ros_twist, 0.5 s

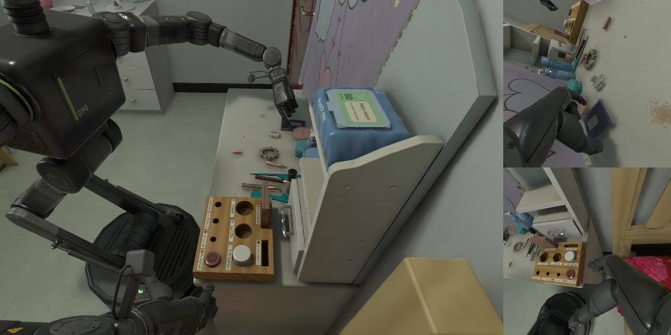R 446 -350 164, -41 67 -62, 87 7 -49, 96, tips 15 -12 123, 21 106 124, 4 106 125, -13 107 122, -28 104 102. L 576 379 42, 47 5 -88, -10 99 0, 55, tips 16 1 124, 15 -94 125, 6 -43 74, -10 -40 66, -21 -39 59. Base. Camera 608 -510 639, -14 69 -71, 98 20 0

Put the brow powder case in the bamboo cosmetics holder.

right_twist: {linear: {x: 0.000, y: 0.000, z: 0.000}, angular: {x: 0.00, y: 0.00, z: 0.00}}
right_gripper: {position: 0.096}
right_thumb: {thumb_x: 0.000, thumb_y: 0.000, thumb_z: 0.000}
right_index: {index_x: 0.000, index_y: 0.000, index_z: 0.000}
right_middle: {middle_x: 0.000, middle_y: 0.000, middle_z: 0.000}
right_ring: {ring_x: 0.000, ring_y: 0.000, ring_z: 0.000}
right_little: {little_x: 0.000, little_y: 0.000, little_z: 0.000}
left_twist: {linear: {x: 0.001, y: -0.006, z: -0.041}, angular: {x: 0.00, y: 0.01, z: -0.02}}
left_gripper: {position: 0.047}
left_thumb: {thumb_x: 0.000, thumb_y: -0.010, thumb_z: 0.000}
left_index: {index_x: 0.000, index_y: 0.014, index_z: 0.000}
left_middle: {middle_x: 0.000, middle_y: 0.000, middle_z: 0.000}
left_ring: {ring_x: 0.000, ring_y: 0.000, ring_z: 0.000}
left_little: {little_x: 0.000, little_y: 0.000, little_z: 0.000}
cmd_vel: {linear: {x: 0.000, y: 0.000}, angular: {z: 0.000}}
